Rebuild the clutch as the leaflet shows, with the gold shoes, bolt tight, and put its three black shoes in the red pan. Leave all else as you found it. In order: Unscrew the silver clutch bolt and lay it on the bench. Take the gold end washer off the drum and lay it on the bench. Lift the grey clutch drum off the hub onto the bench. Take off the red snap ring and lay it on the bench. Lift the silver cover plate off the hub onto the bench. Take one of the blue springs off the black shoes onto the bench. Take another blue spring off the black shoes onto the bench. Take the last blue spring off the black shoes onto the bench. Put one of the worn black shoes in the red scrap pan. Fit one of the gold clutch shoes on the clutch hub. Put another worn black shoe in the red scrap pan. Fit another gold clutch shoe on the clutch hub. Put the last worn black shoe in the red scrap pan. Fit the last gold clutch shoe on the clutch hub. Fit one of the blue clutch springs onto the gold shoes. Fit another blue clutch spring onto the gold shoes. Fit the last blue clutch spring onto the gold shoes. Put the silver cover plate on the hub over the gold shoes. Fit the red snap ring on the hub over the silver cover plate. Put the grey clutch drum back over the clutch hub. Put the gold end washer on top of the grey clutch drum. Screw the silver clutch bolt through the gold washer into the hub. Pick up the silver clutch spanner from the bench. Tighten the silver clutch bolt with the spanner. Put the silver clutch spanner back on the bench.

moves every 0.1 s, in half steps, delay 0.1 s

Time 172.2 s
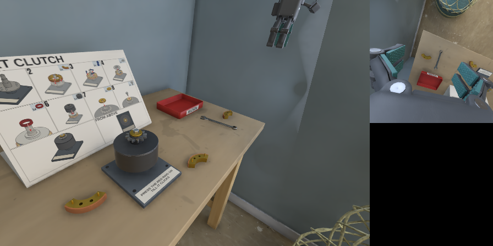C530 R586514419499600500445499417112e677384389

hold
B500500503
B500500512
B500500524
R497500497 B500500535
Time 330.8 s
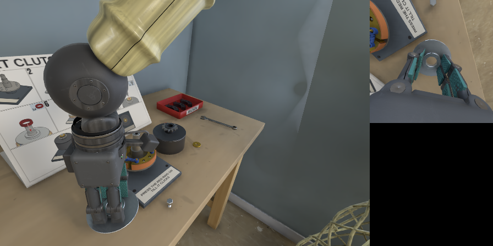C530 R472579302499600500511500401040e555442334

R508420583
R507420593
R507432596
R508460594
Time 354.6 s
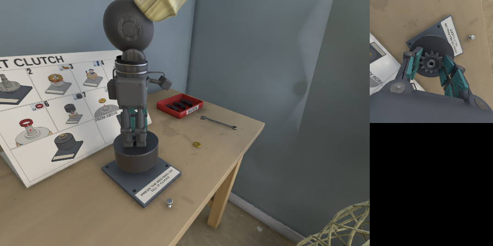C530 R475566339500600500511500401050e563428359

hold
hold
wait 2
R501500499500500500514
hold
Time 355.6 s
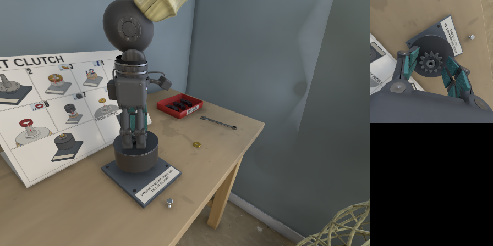C530 R475566339500600500511500401065e563428359

R507462504500500500479
R517458511
R534470525
R556492543
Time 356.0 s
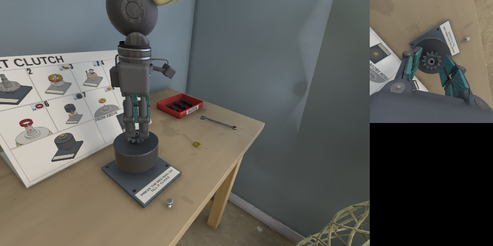C530 R477560340500600500511500401053e566424360

R572516555
R580536560
R580552560500500500500
R579560559
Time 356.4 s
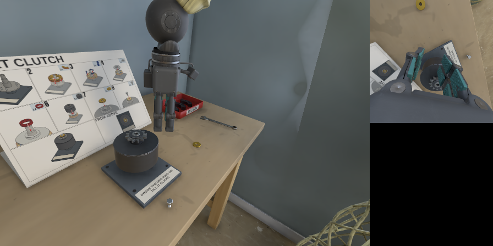C530 R493564353500600500511500401044e573418367

R576564559
R576564559
R572560552
R564554548
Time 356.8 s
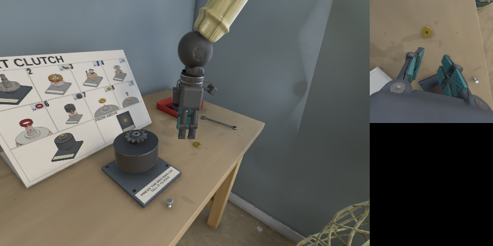C530 R510578365500600500511500401044e574418374

R550542538
R536530525
R522516515
hold
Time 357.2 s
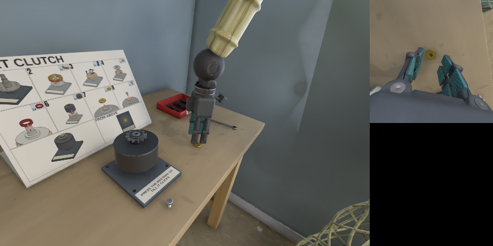C530 R520586373500600500511500401044e573420379

hold
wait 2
R500500500
hold
hold
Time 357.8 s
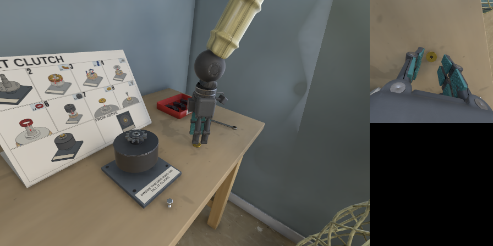C530 R520586373500600500511500401044e573420379

hold
R499510499
R499520499
R499528499
R500528500
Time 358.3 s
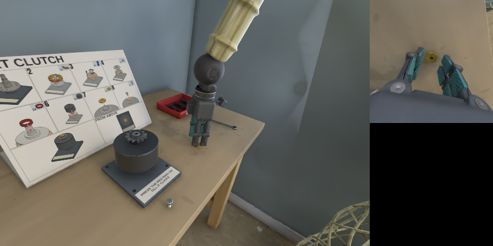C530 R520589373500600500511500401044e571422378

R500522500
R500514500500500500480
hold
R501502499
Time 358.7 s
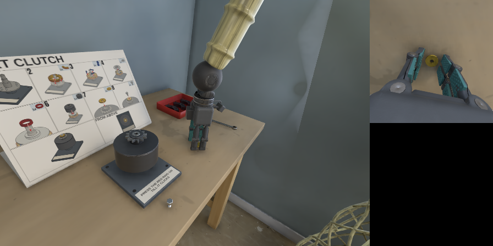C530 R520593373500600500511500401035e568426378

hold
R500500500
R500486500
R499468499
R495452493
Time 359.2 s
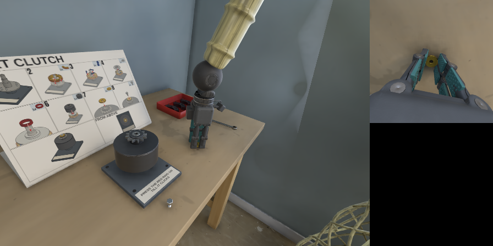C530 R520593373500600500511500401025e569425378

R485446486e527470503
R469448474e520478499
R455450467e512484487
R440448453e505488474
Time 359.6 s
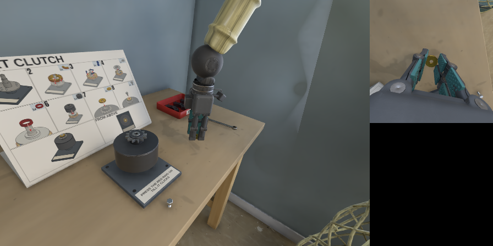C530 R516582370500600500511500401025e574419378

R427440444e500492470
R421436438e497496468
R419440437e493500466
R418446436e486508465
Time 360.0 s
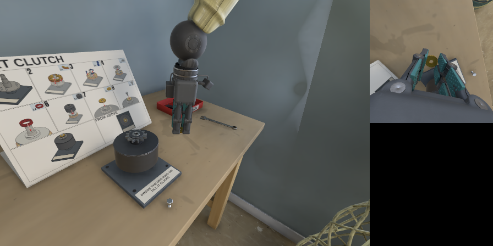C530 R501569359500600500511500401025e574417372

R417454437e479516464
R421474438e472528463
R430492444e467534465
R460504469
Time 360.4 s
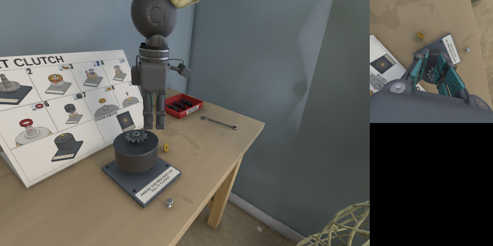C530 R483560345501600500511500401024e570421364

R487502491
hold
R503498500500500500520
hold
